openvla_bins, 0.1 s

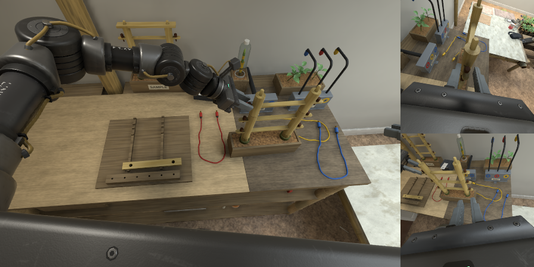R 481 -7 478, -32 -27 91, 91 -34 22, 17. L 154 -100 634, 81 24 54, 10 84 -53, 29. Base. Head 5 57. Camera 796, 0 -54 -84

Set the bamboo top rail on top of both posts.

128 128 128 128 128 128 38 121 128 127 128 128 128 67 128 128 128 128 128
